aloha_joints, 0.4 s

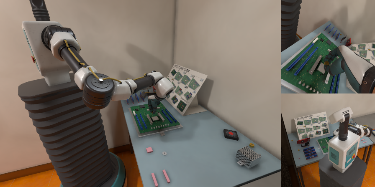R joints -7 60 98 95 -70 -69, 355 -403 86, 2 3 -100, 37 93 3, 8, tips 14 34 123, 24 57 126, 6 58 125, -10 42 56, -22 42 51. Torso joints 424. Base. Camera -132 -881 510, 58 70 -41, 75 -66 -6
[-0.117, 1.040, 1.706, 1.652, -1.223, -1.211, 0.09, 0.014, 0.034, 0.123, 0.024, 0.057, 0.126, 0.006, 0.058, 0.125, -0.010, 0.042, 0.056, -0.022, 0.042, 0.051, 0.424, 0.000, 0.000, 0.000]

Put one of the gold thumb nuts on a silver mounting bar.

[-0.008, 0.863, 1.719, 1.528, -1.512, -1.365, 0.00, 0.018, 0.048, 0.119, 0.022, 0.047, 0.122, 0.006, 0.052, 0.122, -0.011, 0.043, 0.056, -0.022, 0.042, 0.051, 0.424, 0.000, 0.000, 0.000]
